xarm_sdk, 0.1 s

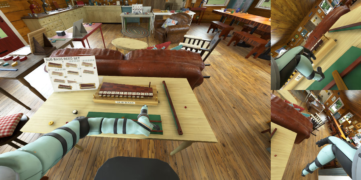R 451 -454 1308, 0 0 -100, 88 -48 0, 81, tips 13 -10 103, 18 89 104, 3 90 105. L 437 -38 872, 34 0 -94, -94 0 -34, 17, tips 14 -18 91, 14 -59 92, 6 -36 63. Base. Camera 104 2 1449, 69 4 -73, 6 -100 0
right.set_servo_cartesian([451.2, -454.4, 1308.4, -179.9, -0.2, 61.3])
right.set_gripper_position(850)
right.move_thumb(12.6, -10.3, 103.3)
right.move_index(17.8, 89.0, 104.3)
right.move_middle(3.4, 89.6, 105.3)
left.set_servo_cartesian([437.4, -38.4, 872.4, -160.0, 0.0, -90.2])
left.set_gripper_position(184)
left.move_thumb(14.0, -17.7, 90.7)
left.move_index(14.3, -59.1, 91.8)
left.move_middle(5.6, -36.3, 62.5)
base.move(0.0, 0.0, 0.0)

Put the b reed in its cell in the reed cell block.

right.set_servo_cartesian([450.9, -454.0, 1308.6, -179.9, -0.1, 61.3])
left.set_servo_cartesian([387.9, -44.6, 865.6, -164.4, 0.0, -90.2])
left.set_gripper_position(168)
left.move_thumb(14.0, -18.0, 90.3)
left.move_index(14.4, -58.7, 91.9)
left.move_middle(5.7, -36.3, 62.2)
base.move(0.0, -0.2, 0.0)
